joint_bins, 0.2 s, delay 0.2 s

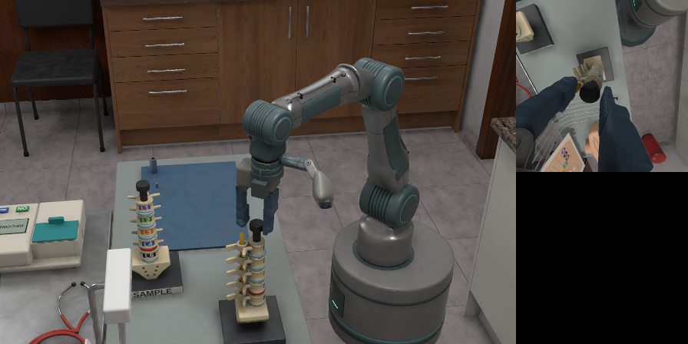R joints -40 13 76 -1 90 -20, 422 322 1144, 1 0 -100, -86 51 -1, 41. Torso joints 34. Base. Camera 614 1538 2044, -12 -84 -53, -99 14 0

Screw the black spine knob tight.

130 126 130 127 128 45 115 128 128 128 128
